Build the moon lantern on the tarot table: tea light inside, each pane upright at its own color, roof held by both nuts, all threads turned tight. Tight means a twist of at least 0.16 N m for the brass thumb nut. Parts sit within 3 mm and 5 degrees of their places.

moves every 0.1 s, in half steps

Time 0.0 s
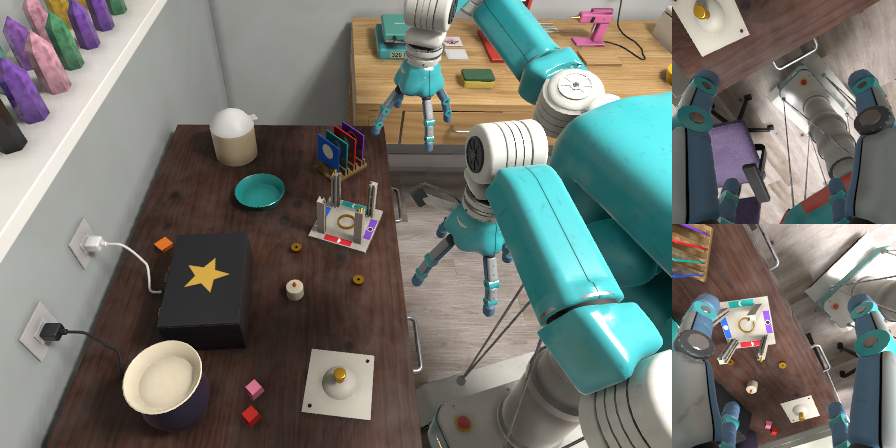C547 R536623429500600500531500405126t500427623i572500623m500572623r428500623e570583492 L548632352500600500470500595126t500573623i573500623m500427623r427500623e567591283

R502498499t500501500i499500500m500499500r501500500 L502498499
R496502495t500509500i491500500m500491500r509500500
R486510487t500512500i488500500m500488500r512500500
R469522473t500511500i489500500m500489500r511500500
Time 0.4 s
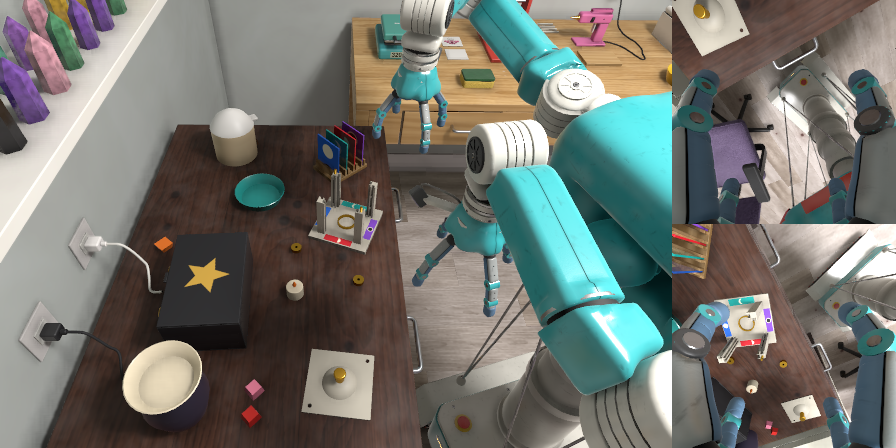C547 R534625427500600500531500405112t500437624i562500624m500562624r438500624e568584491 L548632352500600500470500595126t500573623i573500623m500427623r427500623e567591283

R452534458t500508499i490500499m500490499r510500499
R439544447t500506500i490500500m500490500r510500500
R435548442t500505500i489500500m500489500r511500500
R435550440t500505500i488500500m500488500r512500500
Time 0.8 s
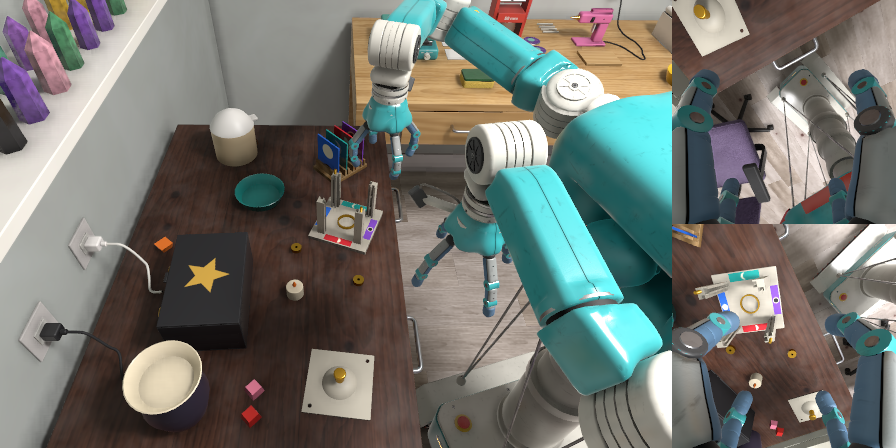C547 R521635416501600500531500405092t500445623i550500623m500550623r450500623e552592483 L548632351500600500470500595126t500573623i573500623m500427623r427500623e567591283

R432550438t500507500i489500500m500489500r511500500
R433550440t500508500i489500500m500489500r511500500
R435548440499500502500t500508500i488500500m500488500r512500500
R435548440t500508500i488500500m500488500r512500500
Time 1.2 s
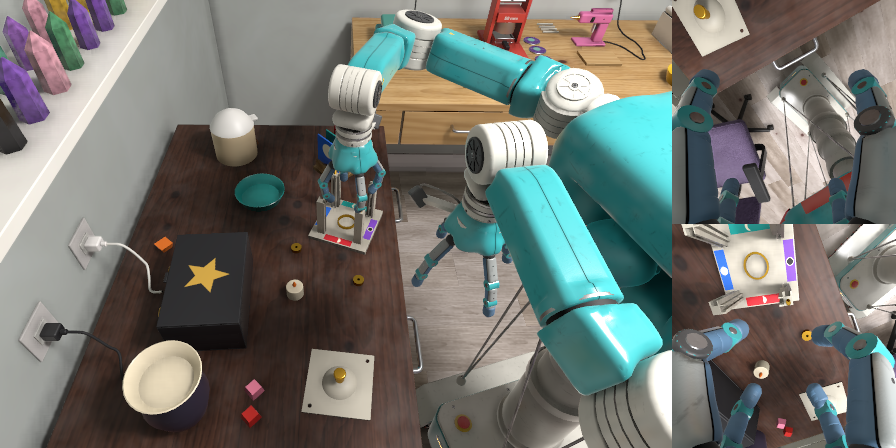C547 R506646402500600500531500405069t500455623i537500624m500537624r463500624e538601470 L548632351500600500470500595126t500573623i573500623m500427623r427500623e567591283

R433548440t500509500i494500500m500494500r506500500
R433550440t500512500i494500500m500494500r506500500
R435550440t500512500
R435550440t500505498i490500497m500490497r510500497
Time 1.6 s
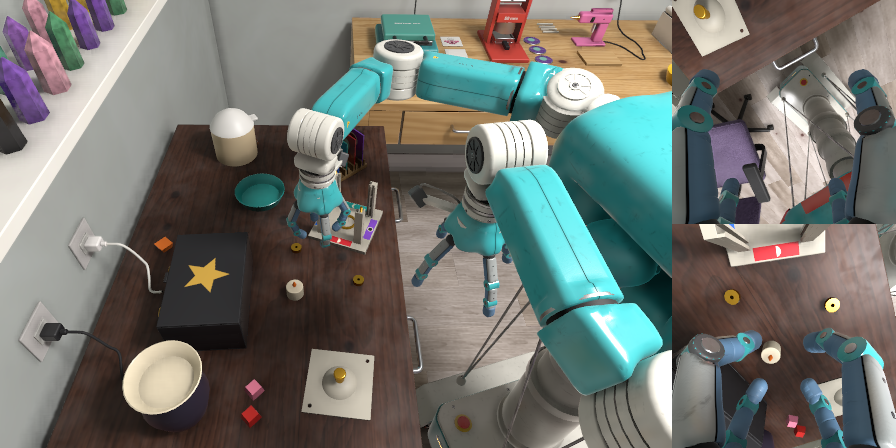C547 R492658389500600500531500405049t500468623i530500623m500530623r470500623e529609454 L548632351500600500470500595126t500573623i573500623m500427623r427500623e567591283

R435552442t500515495i475500490m500475490r525500490
R446558451t500505499i494500498m500494498r506500498
R461566466t500511498i490500497m500490497r510500497
R478560481t500495503i514500505m500514505r486500505
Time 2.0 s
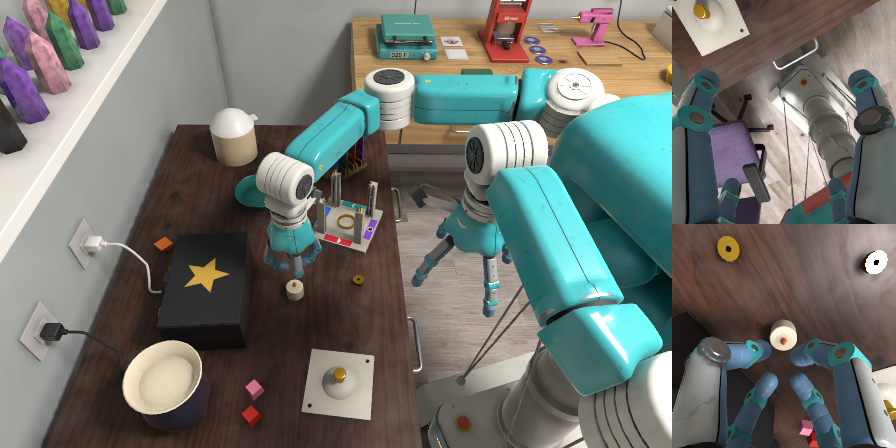C547 R481672380500600500531500405025t500478621i516500619m500516619r484500619e525616439 L548632351500600501470500595126t500573623i573500623m500427623r427500623e567591283

R491546492498500501500
R499524498
R502508499
R502498499
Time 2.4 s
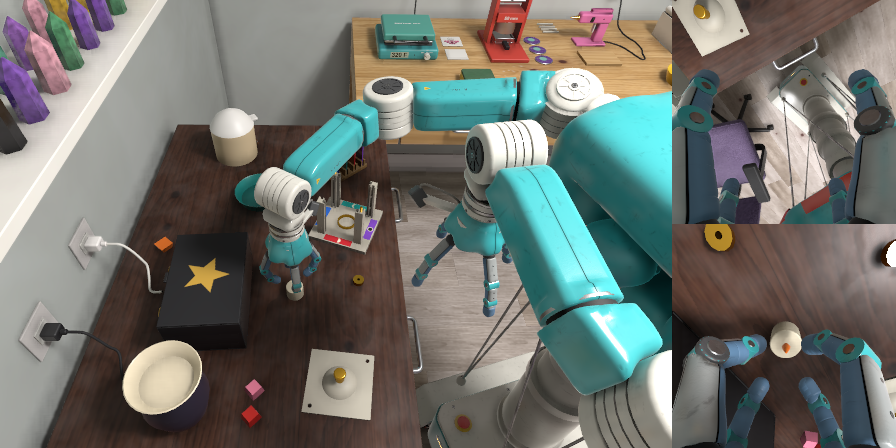C547 R480677379500600499531499405044t500471623i529500623m500529623r471500623e525619437 L548632351500600501470500595126t500573623i573500623m500427623r427500623e567591283

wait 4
R502494501
hold
R502494501
hold
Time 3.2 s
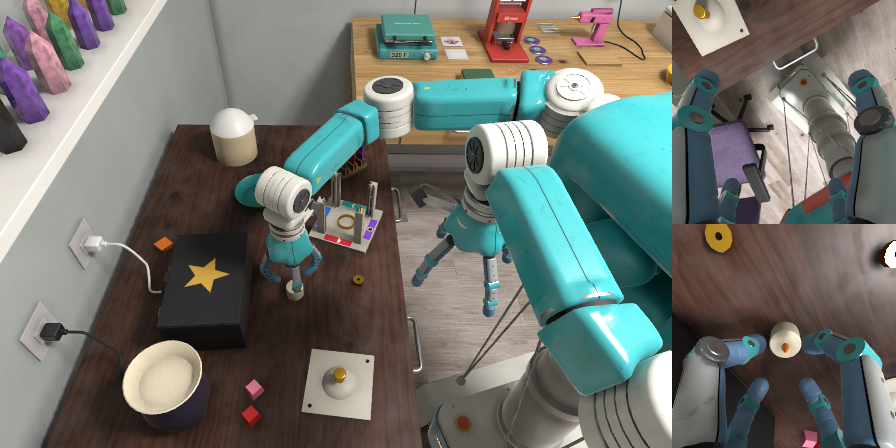C547 R481676379500600499531499405045t500471623i529500623m500529623r471500623e525619437 L548632351500600501470500595126t500573623i573500623m500427623r427500623e567591283

hold
R502512501
R504528501
R504540501
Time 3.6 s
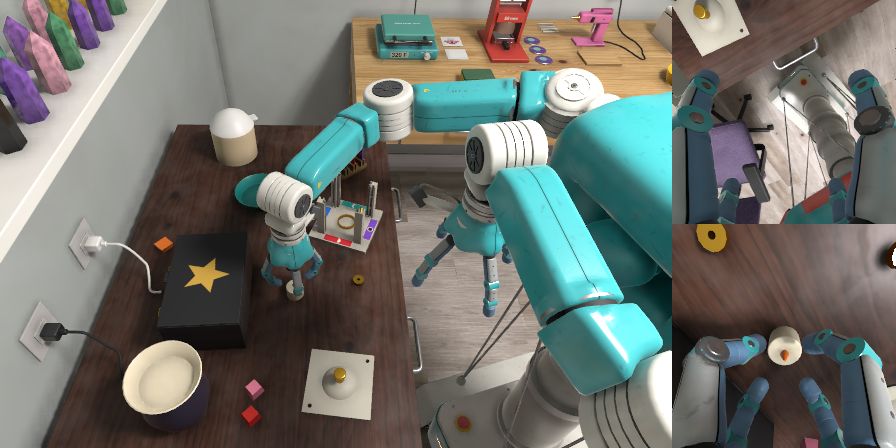C547 R481680379500600499531499405045t500471623i529500623m500529623r471500623e526621437 L548632351500600501470500595126t500573623i573500623m500427623r427500623e567591283

R502542501t500505500i496500500m500496500r504500500
R502530501t500506500i495500500m500495500r505500500
R502516499t500506500i495500500m500495500r505500500
Rt500506500i495500500m500495500r505500500
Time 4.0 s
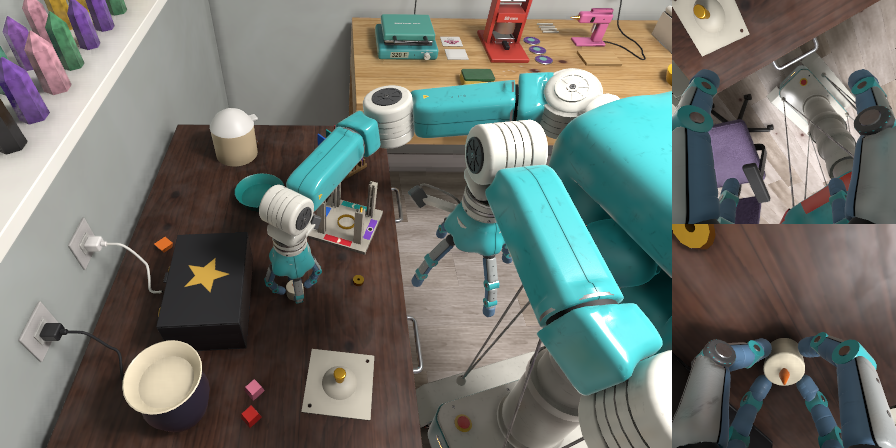C547 R481687379500600499531499405034t500477623i525500623m500525623r475500623e526624437 L548632351500600501470500595126t500573623i573500623m500427623r427500623e567591283

Rt500506500i495500500m500495500r505500500
Rt500506500i495500500m500495500r505500500
Rt500500499i497500500m500499500r503500500
Rt500507496i491500496m500490496r509500496
Rt500513493i483500491m500481491r517500491
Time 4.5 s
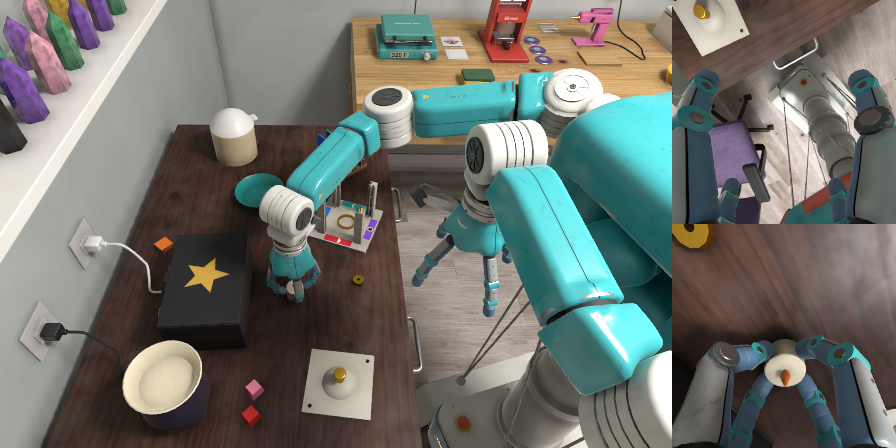C547 R481686379500600499531499405030t500480623i522500624m500523624r478500624e526624437 L548632351500600501470500595126t500573623i573500623m500427623r427500623e567591283

R502494501t500518491i477500487m500475487r523500487
R502482501i478500488r522500488
R502464501500498500500t500516492
R505440509500492500500
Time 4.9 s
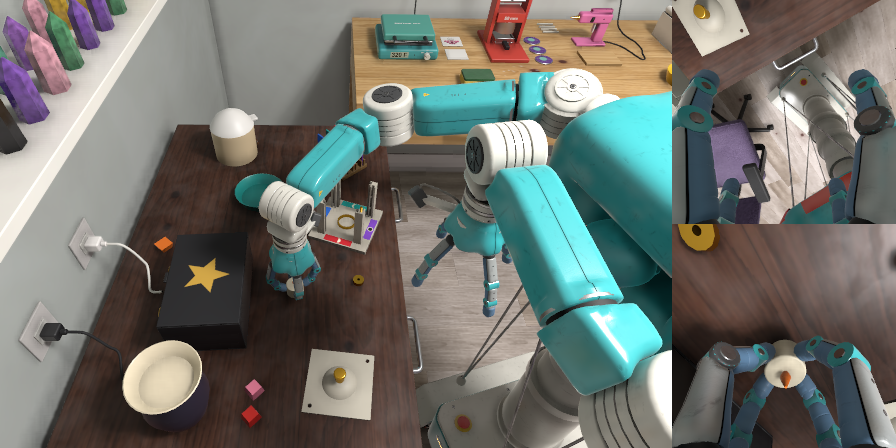C547 R481683379500600499531499405028t500481623i521500623m500522623r479500623e526622437 L548632351500600501470500595126t500573623i573500623m500427623r427500623e567591283

R512422519501486502500
R524416539501478502500
R536424560500474500500
R543440577500474500500
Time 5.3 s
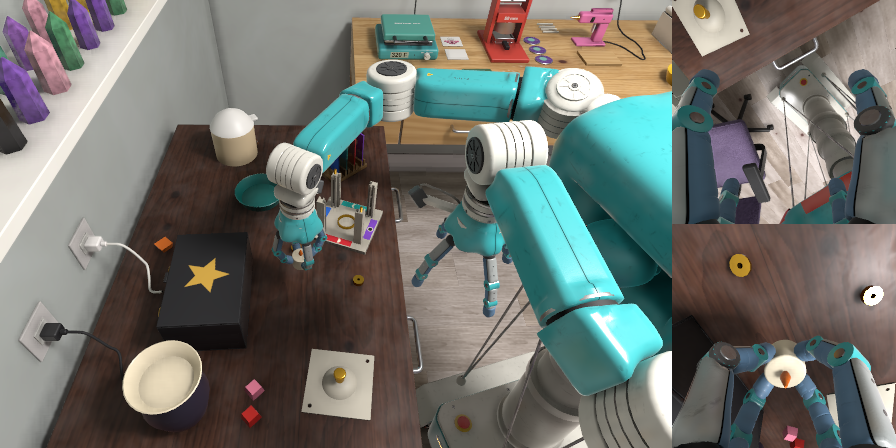C547 R485667387499600499545500411028t500481623i521500623m500522623r479500623e527614448 L548632351500600501470500595126t500573623i573500623m500427623r427500623e567591283

R548456586500474500500
R551464589499474498500e543466592
R551466591501474498500
R553468591502476499500
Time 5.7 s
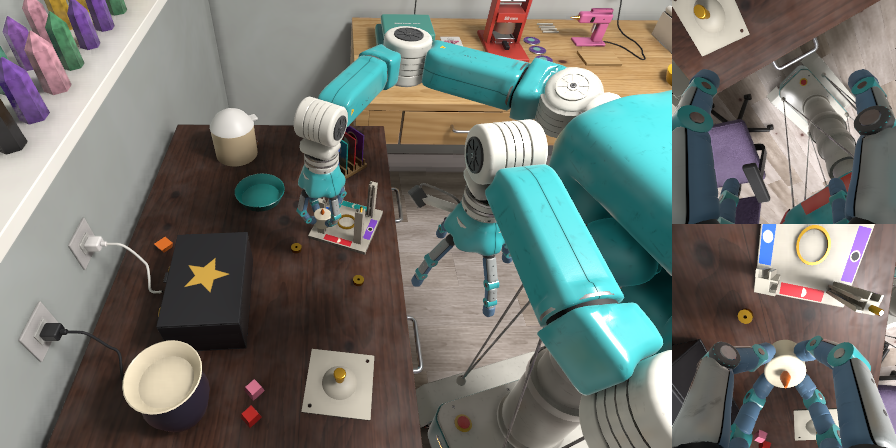C547 R496659406500600499561500421028t500481623i521500623m500522623r479500623e536607468 L548632351500600501470500595126t500573623i573500623m500427623r427500623e567591283

R551472589500476500500
R546484580500476500500
R540502567500476500500
R526538547500480500500
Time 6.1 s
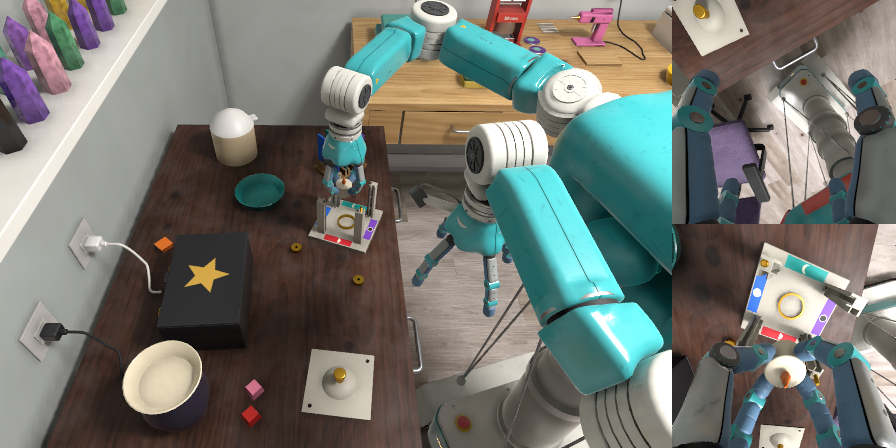C547 R505657423499600499574500433028t500481623i521500623m500522623r479500623e549601483 L548632351500600501470500595126t500573623i573500623m500427623r427500623e567591283

R514570525502486499500
R505588509
R501588502
R501570502
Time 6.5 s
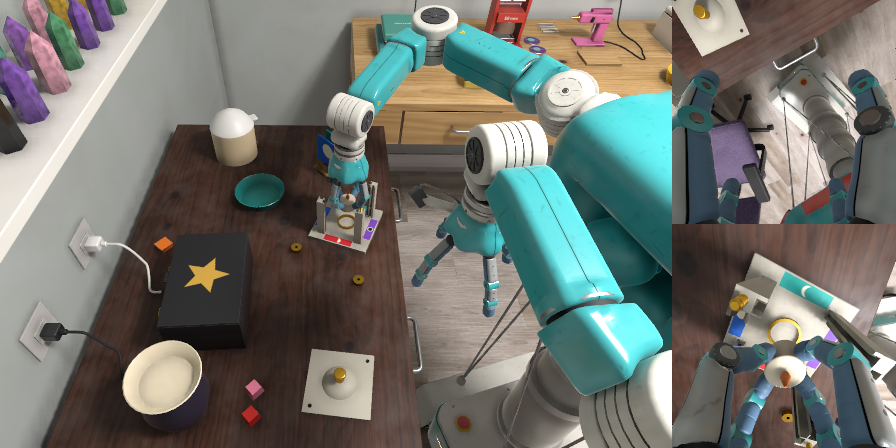C547 R507674427500600500578500438028t500481623i521500623m500522623r479500623e550607484 L548632351500600501470500595126t500573623i573500623m500427623r427500623e567591283

R502546501
R502520499
hold
hold
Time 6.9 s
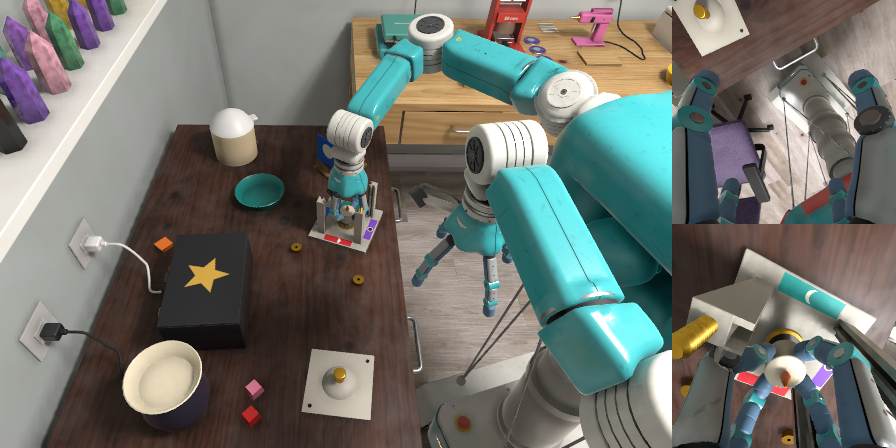C547 R507680427500600500578500438028t500481623i521500623m500522623r479500623e550610484 L548632351500600501470500595126t500573623i573500623m500427623r427500623e567591283

hold
R501498502
R501504502
R501508502500498500500
R501506502
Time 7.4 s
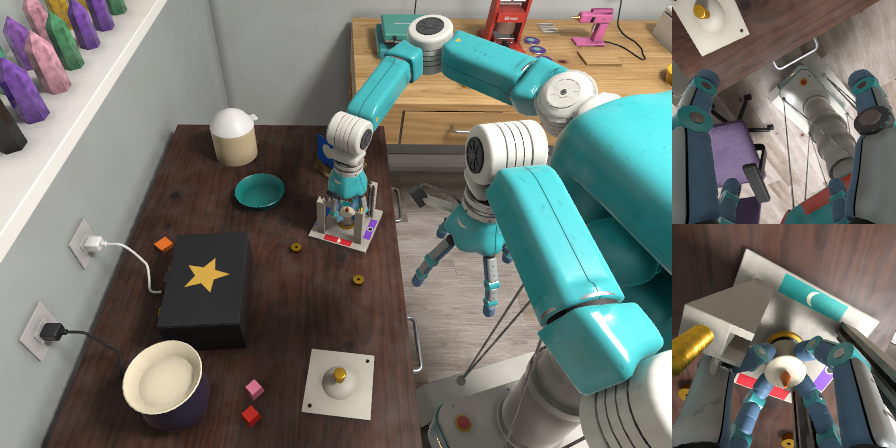C547 R507682427500600500579500438028t500481623i521500623m500522623r479500623e550611484 L548632351500600501470500595126t500573623i573500623m500427623r427500623e567591283

R501504502
R502506501
R502506499
R502506499
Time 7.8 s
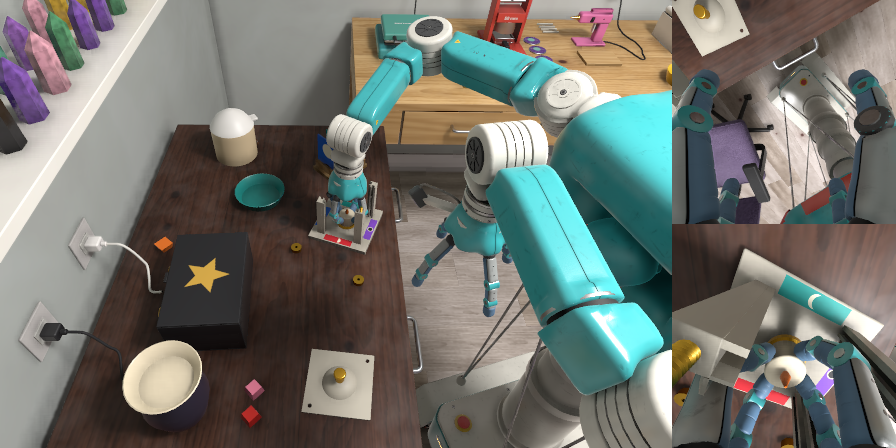C547 R507684427500600500579500438028t500481623i521500623m500522623r479500623e550611484 L548632351500600501470500595126t500573623i573500623m500427623r427500623e567591283

R502504499
R502502499
hold
hold
Rt500510496i486500494m500484493r515500494
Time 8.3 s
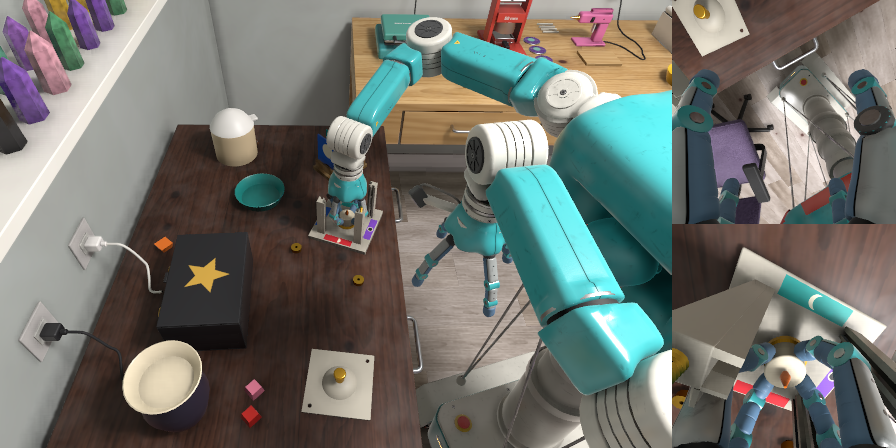C547 R507684427500600500579500438028t500481623i521500623m500522623r479500623e550612483 L548632351500600501470500595126t500573623i573500623m500427623r427500623e567591283

Rt500502499i496500499m500496499r504500499
Rt500499500i501500500m500501500r499500500
Rt500498500i502500500m500502500r498500500
Rt500497500i503500500m500503500r497500500
R501498502t500495500i504500500m500505500r495500500
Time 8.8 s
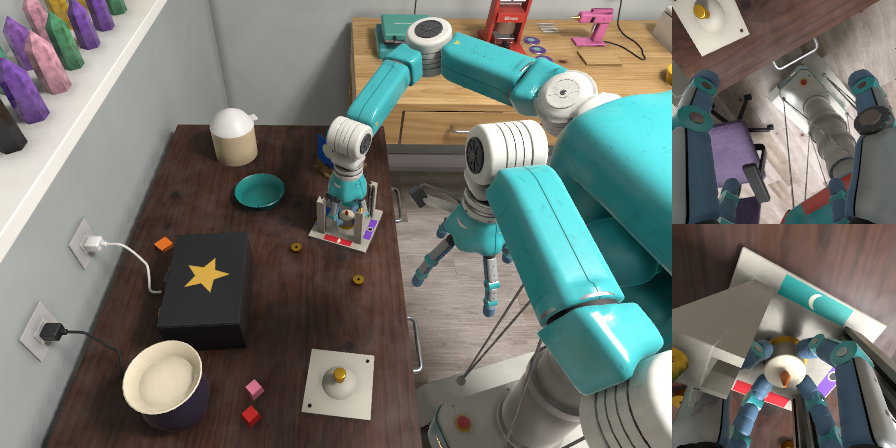C547 R507684427500600500579500438034t500477623i524500623m500525623r476500623e550612483 L548632351500600501470500595126t500573623i573500623m500427623r427500623e567591283

Rt500495500i504500500
Rm500502500
Rr499500500
hold
R502492499
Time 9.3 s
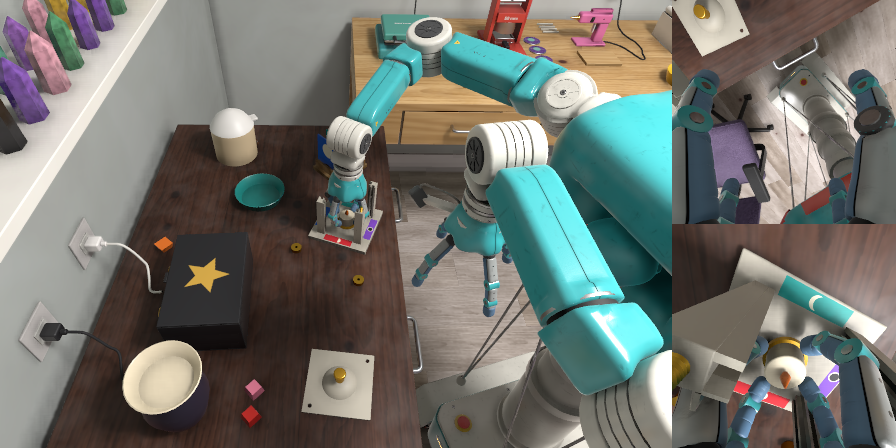C547 R507684427500600500579500438042t500473623i527500623m500528623r473500623e550612484 L548632351500600501470500595126t500573623i573500623m500427623r427500623e567591283

R502478499
R502458499t500506500i495500500m500495500r505500500
R502428499
R501404502500504500500t500506500i495500500m500495500r505500500
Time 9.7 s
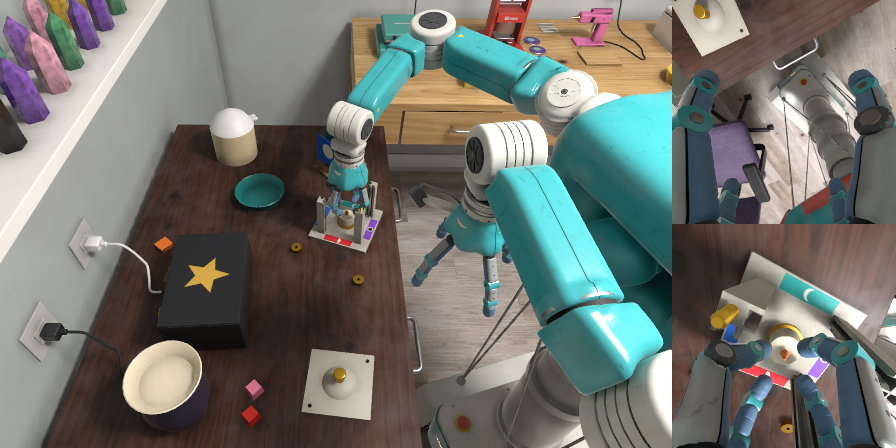C547 R507673427499600500579500438033t500478623i524500623m500524623r477500623e550608484 L548632351500600500470500595126t500573623i573500623m500427623r427500623e567591283

R500392508500512500500t500504500i495500500m500494500r505500500
R497398520499524498500t500503499i496500499m500495499r504500499
R489426547498542499500t500501500i499500500m500499500r501500500
R480458576500554500500t500504498i496500498m500495498r505500498
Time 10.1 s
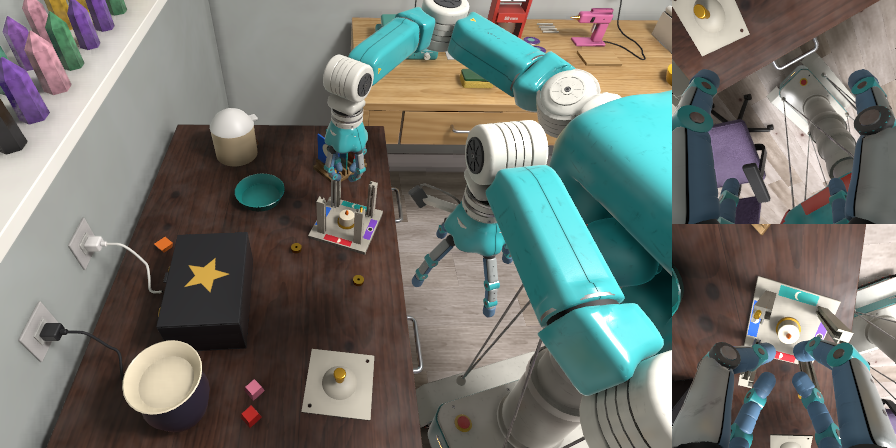C547 R505655434500600499562499422026t500481623i520500623m500520623r480500623e554599487 L548632351500600501470500595126t500573623i573500623m500427623r427500623e567591283

R476482605500560500500t500500501i500500501m500499500r500500501
R472494618500562500500t500502499i496500499m500496499r504500499
R469500623500562500500t500499501i500500501m500501501r499500501
R471502617500560500500t500499500
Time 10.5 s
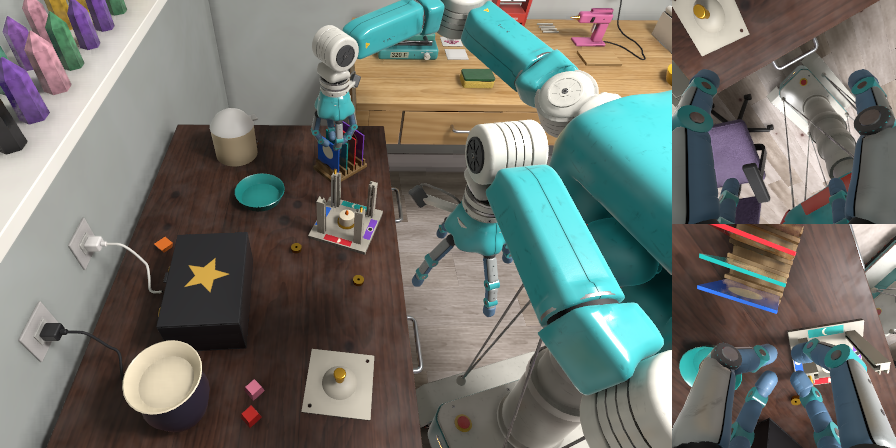C547 R498655459500600499521499402022t500482623i518500623m500518623r482500623e563595492 L548632352500600501470500595126t500573623i573500623m500427623r427500623e567591283

R477508594500552500500
R485514569501540502500
R492520538501524502500
R498522515502512499500
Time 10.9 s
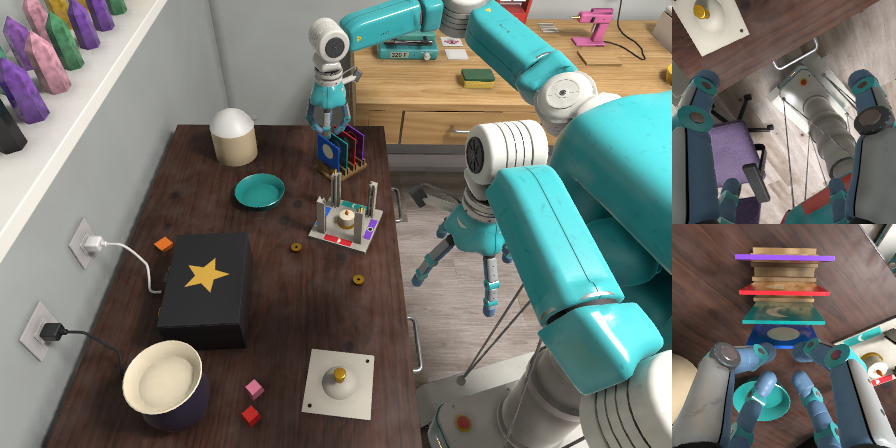C547 R495659472499600499495499400024t500481623i519500623m500519623r481500623e565595493 L548632352500600501470500595126t500573623i573500623m500427623r427500623e567591283

R499514502
hold
hold
R504506499
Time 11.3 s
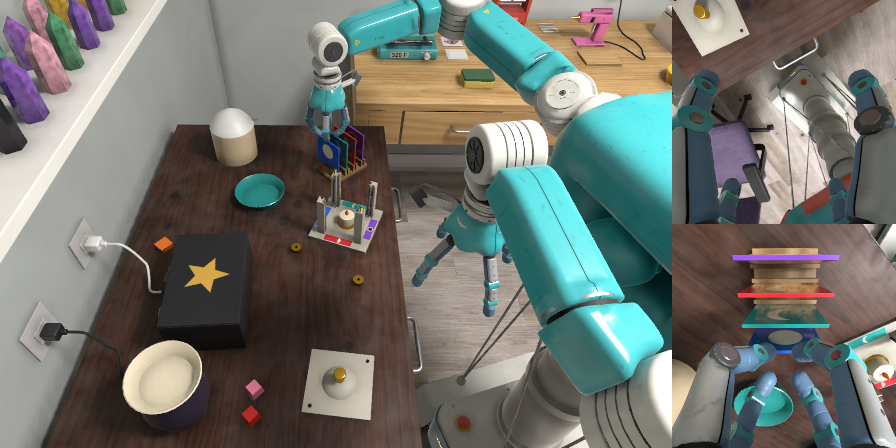C547 R495660472500600500495500400024t500481623i519500623m500519623r481500623e564596493 L548632351500600501470500595126t500573623i573500623m500427623r427500623e567591283

R506518498
R504526499
R502526499t500504500i496500500m500496500r504500500
R502518499i495500500m500495500r505500500
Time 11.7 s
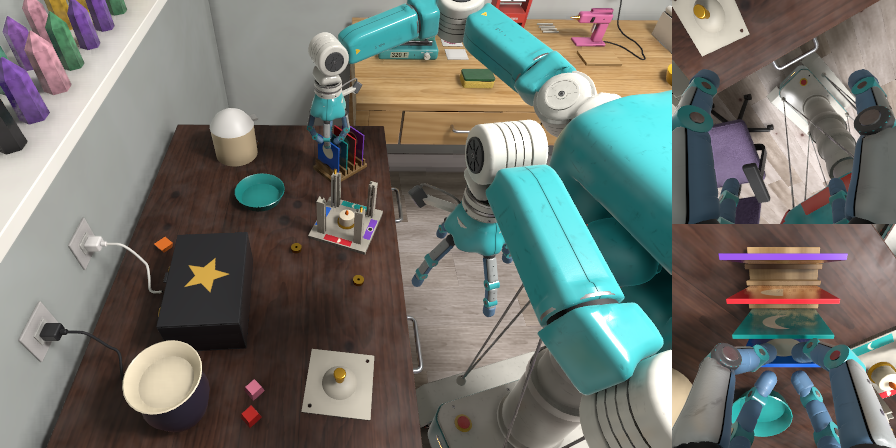C547 R496666471500600500495500400021t500483623i517500623m500517623r483500623e564597493 L548632351500600501470500595126t500573623i573500623m500427623r427500623e567591283

R502510499t500505500i495500500m500495500r505500500
Rt500505500i494500500m500494500r506500500
Rt500505500i494500500m500494500r506500500
Rt500505500i494500500m500494500r506500500
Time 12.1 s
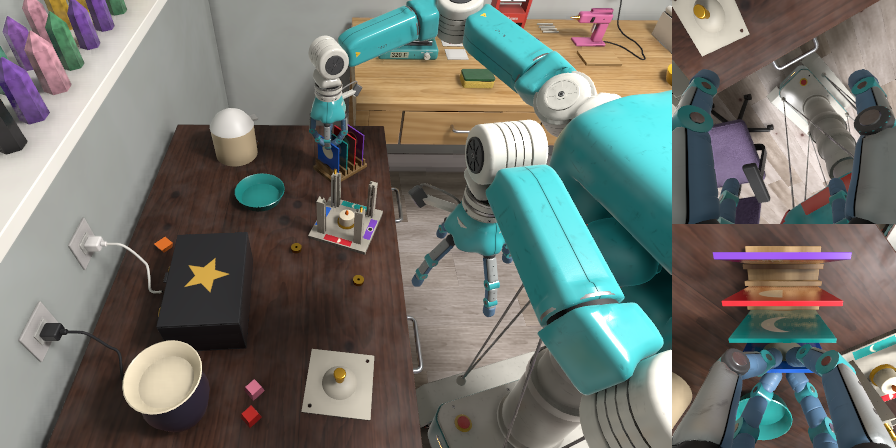C547 R496667471500600500495500400009t500489623i511500624m500511624r489500624e564597493 L548632351500600501470500595126t500573623i573500623m500427623r427500623e567591283

Rt500505500i494500499m500494499r506500499
Rt500502498i495500497m500495497r505500497
R501498502t500507496i488500493m500488493r512500493
R501494502t500511492i482500488m500482488r518500488
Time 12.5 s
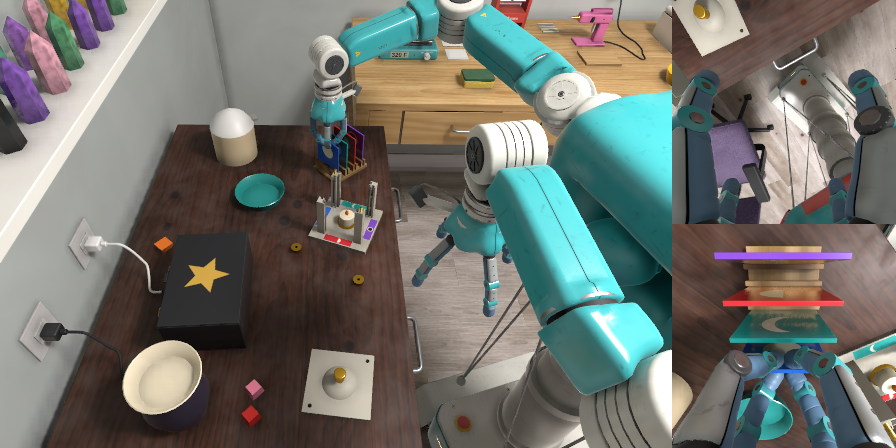C547 R496667471500600500495500400005t500491623i509500623m500509623r491500623e564597493 L548632351500600501470500595126t500573623i573500623m500427623r427500623e567591283

R502482499t500512492i481500487m500481487r519500487
R502464499501496502500r518500488
R501442498501480502500t500511494i482500489m500482489
R502426493501460502500r517500489
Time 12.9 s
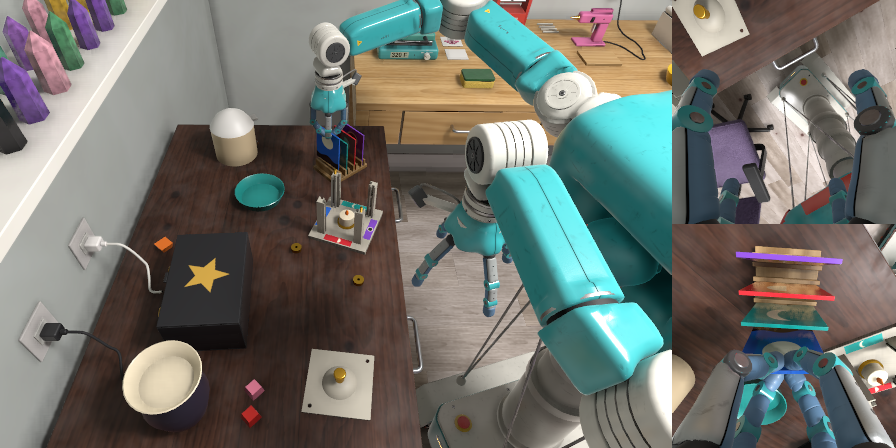C547 R496658471499600500505500400003t500492622i508500622m500508622r492500622e565595493 L548632352500600500470500595126t500573623i573500623m500427623r427500623e567591283

R504426484501440502500
R503434476502424501500
R502442464503416503500
R503452453501414504500
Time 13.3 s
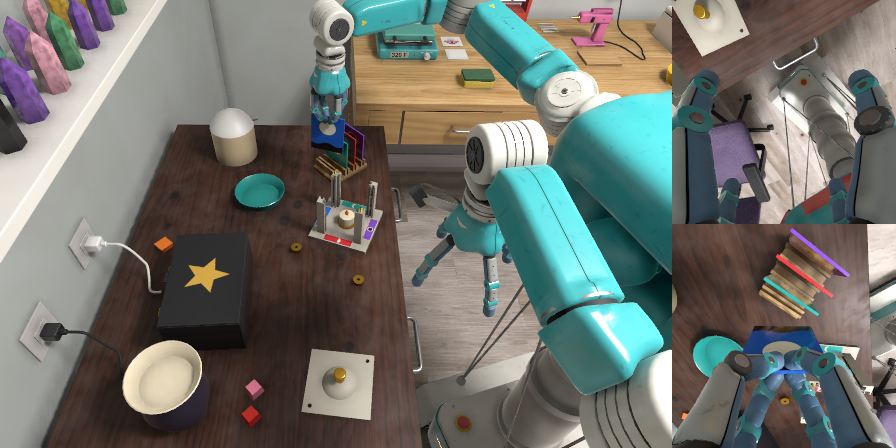C547 R496645465497600500557502418003t500492622i508500623m500508622r492500622e565592493 L548632351500600500470500595126t500573623i573500623m500427623r427500623e567591283

R504460443501414504500e489492491
R504468434499414504500
R505472430499416504500
R506476426499414502500 L501496502
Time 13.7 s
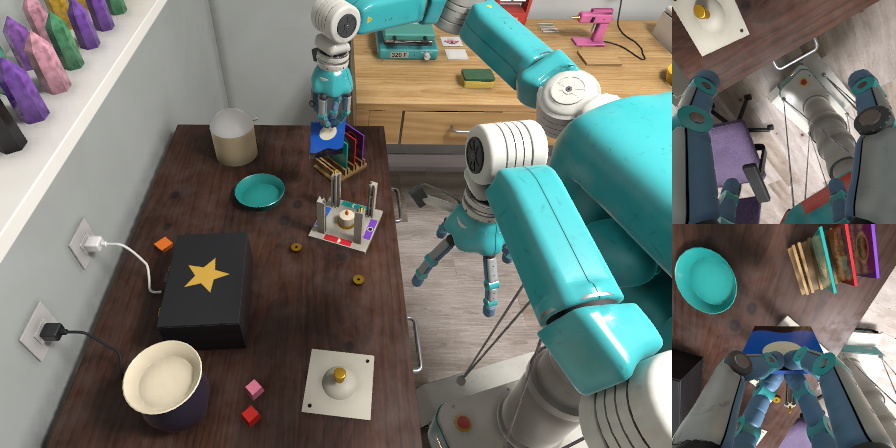C547 R496639451494600498594504467003t500492622i508500623m500508622r492500622e562592490 L548632352500600500470500595126t500573623i573500623m500427623r427500623e567591283

R504476422499414502500
R503478424497416503500
R503490432497418503500
R503504447497426503500
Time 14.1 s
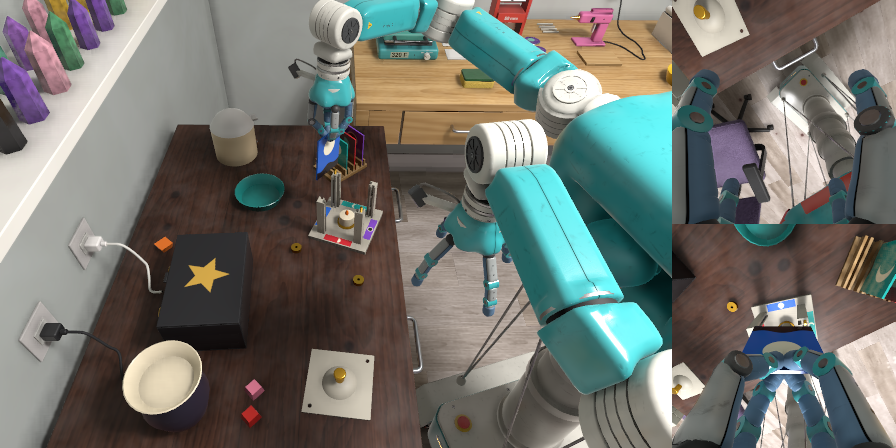C547 R497636435496600493596506528003t500492622i508500623m500508622r492500622e555595486 L548632352500600501470500595126t500573623i573500623m500427623r427500623e567591283

R502518470498452501500
R501524489498480501500
R501516498
R502504501500500500500
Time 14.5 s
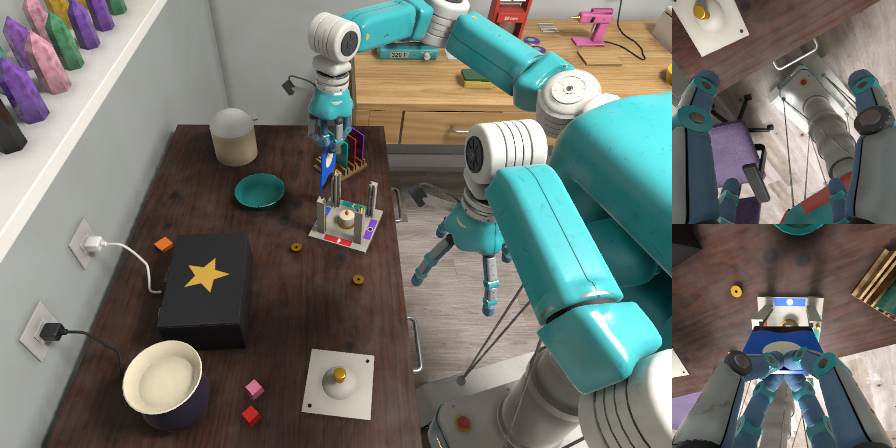C547 R497640432496600491590507542003t500492622i508500623m500508622r492500622e553597485 L548632352500600500470500595126t500573623i573500623m500427623r427500623e567591283

hold
hold
R502498501
R500502500
R500506500
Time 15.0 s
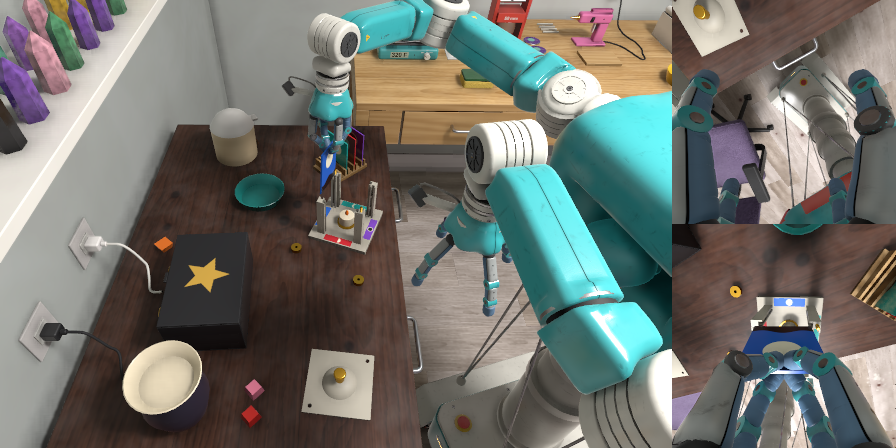C547 R497641432497600491590507542003t500492622i508500623m500508622r492500622e553597485 L548632352500600501470500595126t500573623i573500623m500427623r427500623e567591283

R500508500502500499500
R502508501
R503506503
R504504507
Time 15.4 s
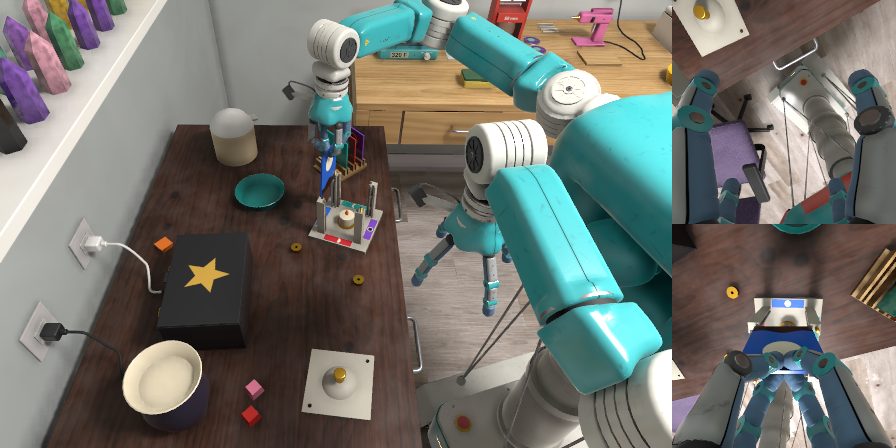C547 R497643433497600492590506542003t500492622i508500623m500508622r492500622e553598485 L548632352500600501470500595126t500573623i573500623m500427623r427500623e567591283

R504504507
R503506503
R502506499502500499500
R499504498
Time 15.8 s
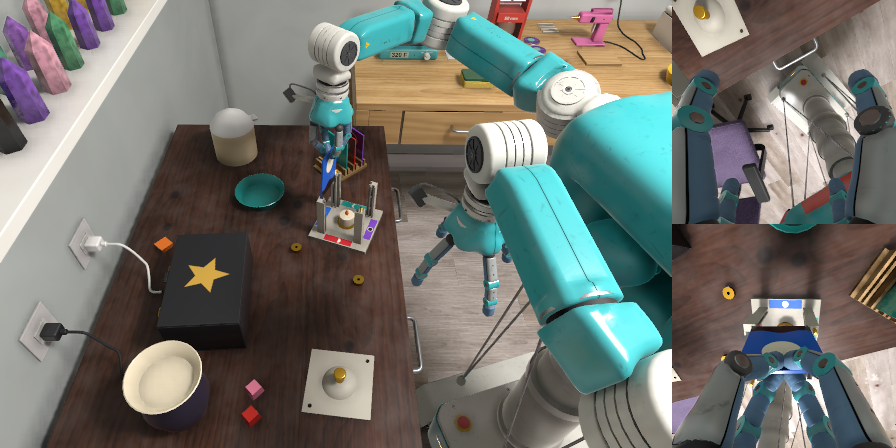C547 R497645433497600493590506542003t500492622i508500623m500508623r492500622e553598486 L548632352500600501470500595126t500573623i573500623m500427623r427500623e567591283

hold
hold
Rt500512493i482499488r516499490
R502498499502500499500
R500508494506500498500
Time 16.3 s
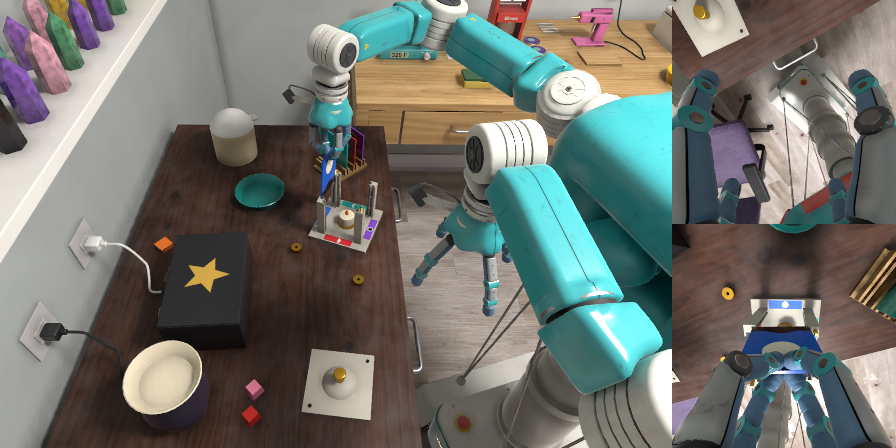C547 R497645433498600494590505542003t500492622i508500622m500508623r492500622e553598485 L548632352500600501470500595126t500573623i573500623m500427623r427500623e567591283

R499522490510500497500
R497542490509498495500
R498556492508500498500
R501564496504500499500
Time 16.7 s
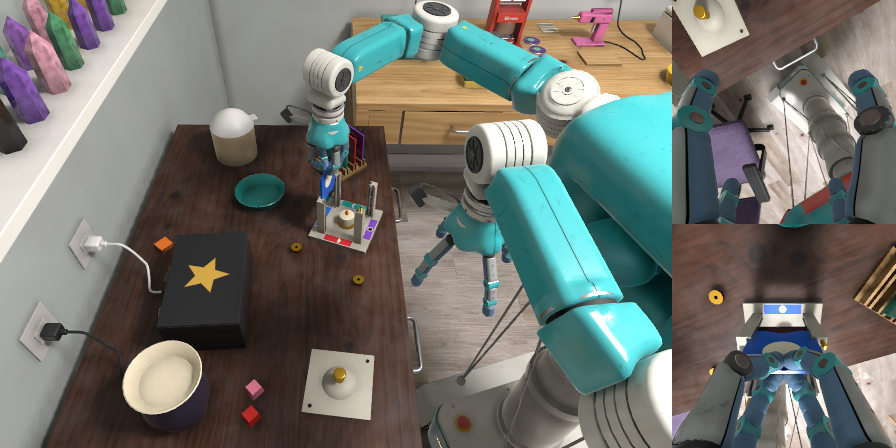C547 R496655431500600500590500543003t500492622i508500622m500508623r492500622e549602482 L548632352500600501470500595126t500573623i573500623m500427623r427500623e567591283

R501562498
R500552500e498514501
R501538502
R502520501
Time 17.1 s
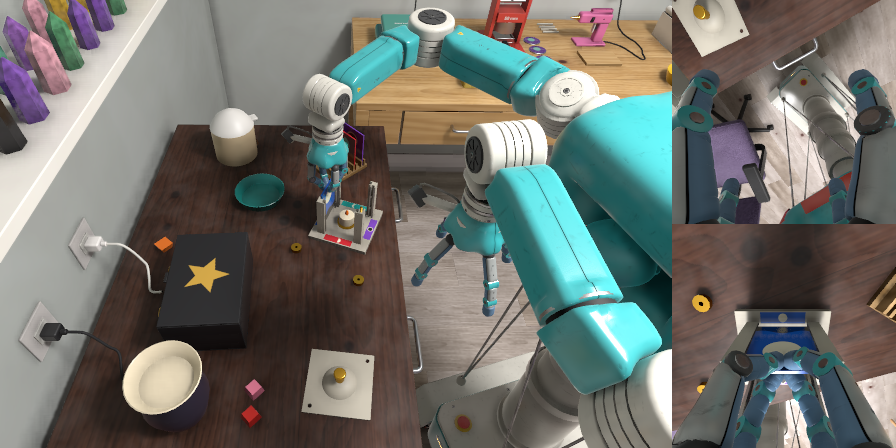C547 R496666431500600500590500543003t500492622i508500622m500508623r492500622e548606482 L548632352500600501470500595126t500573623i573500623m500427623r427500623e567591283

R502512501
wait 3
Rt500506497i491500495m500491495r509500496
Rt500501500i499500500m500499500r501500500
Rt500499500i501500500m500501500r499500500
Rt500497500i502500500m500502500r498500500
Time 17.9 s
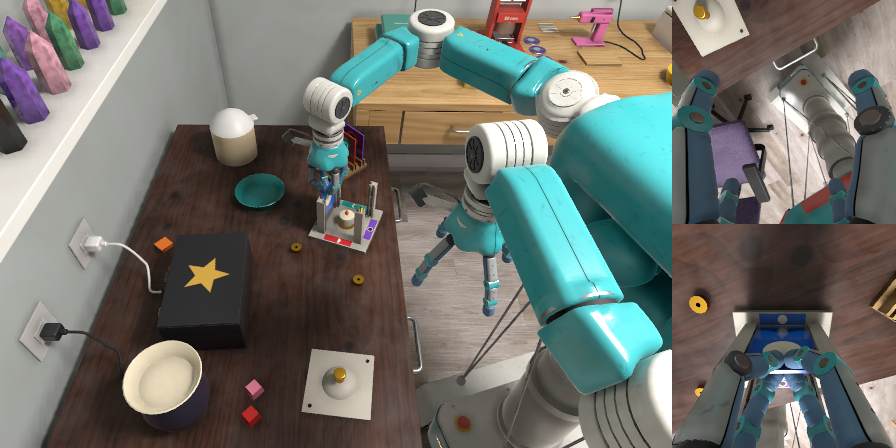C547 R497667431500600500590500543006t500490623i510500623m500510623r490500623e548607482 L548632352500600501470500595126t500573623i573500623m500427623r427500623e567591283

Rt500496499i503500499m500503499r497500499
Rt500493500i507500500m500507500r493500500
Rt500493500i508500500m500509500r492500500
Rt500496500m500507500
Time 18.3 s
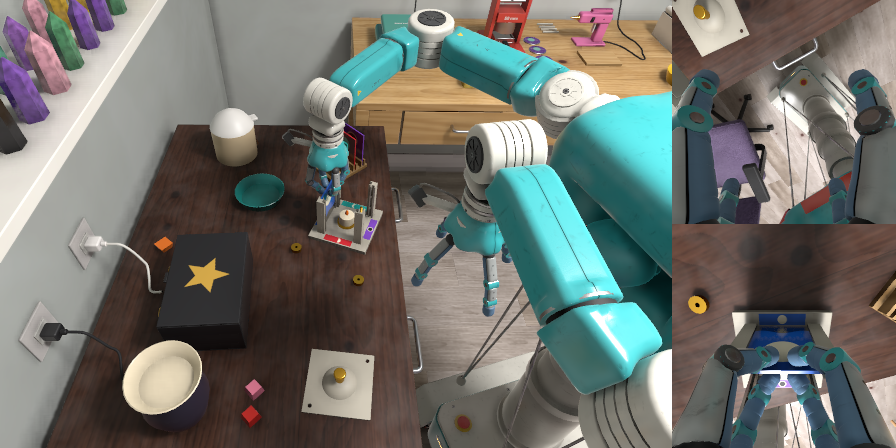C547 R497667431500600500590500543018t500484622i515500623m500515623r485500623e548607482 L548632352500600501470500595126t500573623i573500623m500427623r427500623e567591283

Rt500499500i503500500m500503500r497500500
Rt500500501
R502488499
R502472499
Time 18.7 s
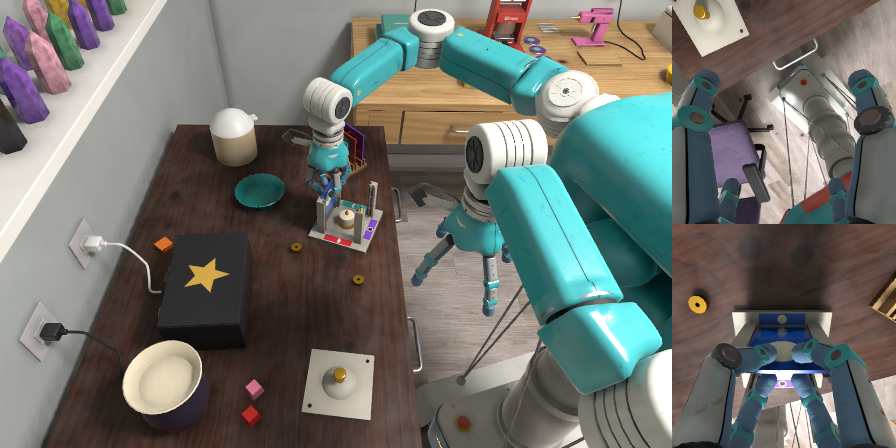C547 R497667431500600500590500543023t500482623i518500623m500518623r482500623e548606482 L548632352500600501470500595126t500573623i573500623m500427623r427500623e567591283

R502452506500488500500t500499500i501500500r499500500
R504436520500468500500
R505444546500448500500
R508470577500434500500
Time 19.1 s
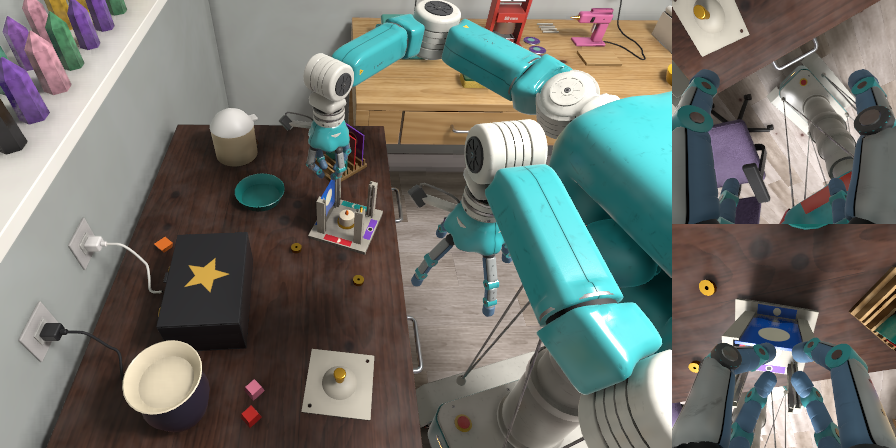C547 R497656436500600500579500561024t500482623i519500623m500518623r481500623e551602484 L548632352500600501470500595126t500573623i573500623m500427623r427500623e567591283

R512496605500424500500
R513512623500420500500
R514516627501420502500
R514516619500424500500
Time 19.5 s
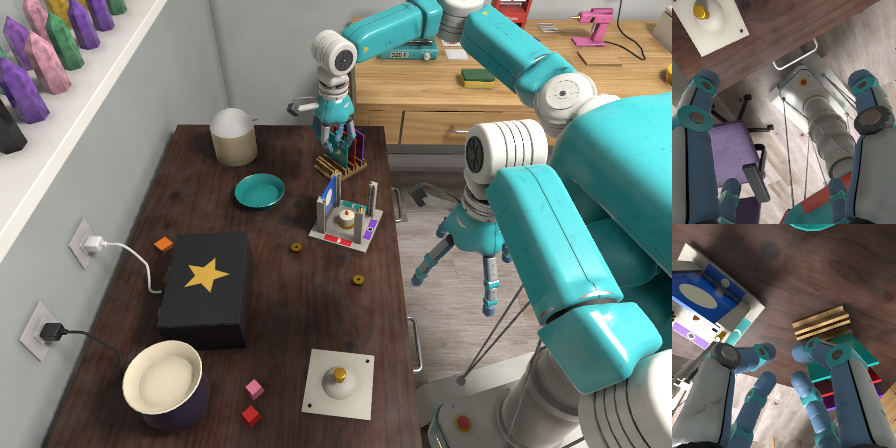C547 R499658460500600500534500594024t500481623i519500623m500518623r481500623e564595493 L548632352500600501470500595126t500573623i573500623m500427623r427500623e567591283

R511510595500442500500
R507508567500464500500
R504504536500484500500
R503500516
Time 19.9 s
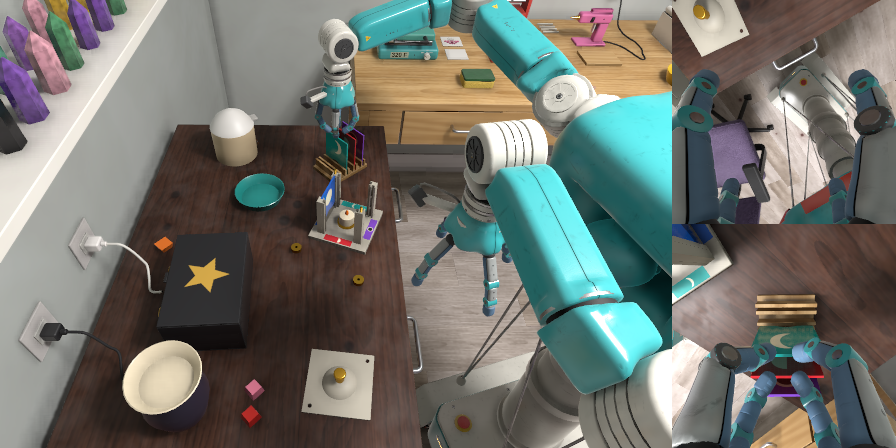C547 R501660475500600499505501600024t500481623i519500623m500518623r481500623e570592495 L548632352500600501470500595126t500573623i573500623m500427623r427500623e567591283

hold
hold
hold
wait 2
R501498498
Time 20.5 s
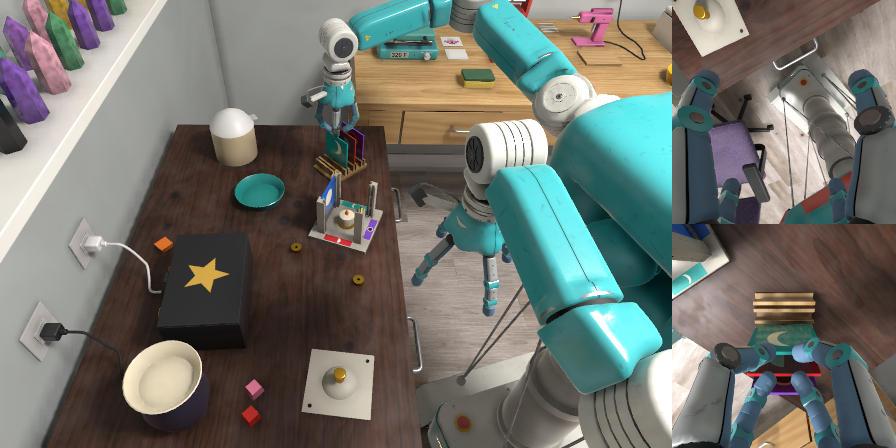C547 R501660476500600499505501600024t500481623i519500623m500518623r481500623e570592495 L548632352500600501470500595126t500573623i573500623m500427623r427500623e567591283

hold
hold
hold
R501508502
R501518502
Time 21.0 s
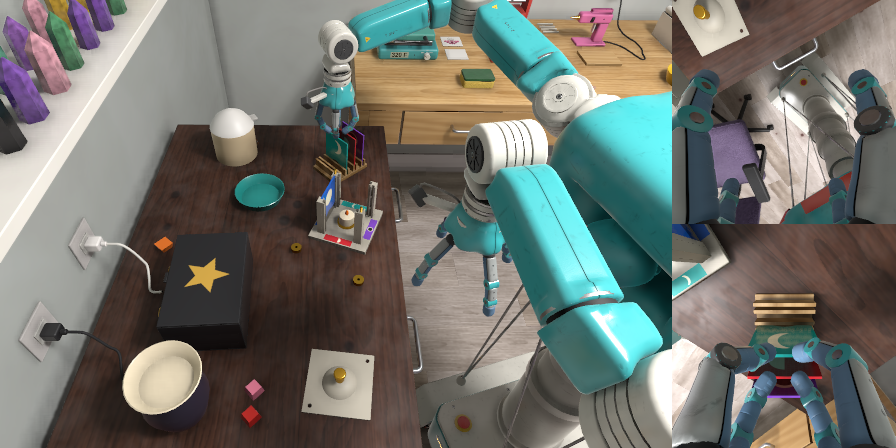C547 R500662476500600499505501600024t500481623i519500623m500518623r481500623e570593495 L548632352500600501470500595126t500573623i573500623m500427623r427500623e567591283

R501526502
R500526500t500504500i497500500m500497500r503500500
R502518499t500505500i496500500m500496500r504500500
R502508499t500505500r504500500
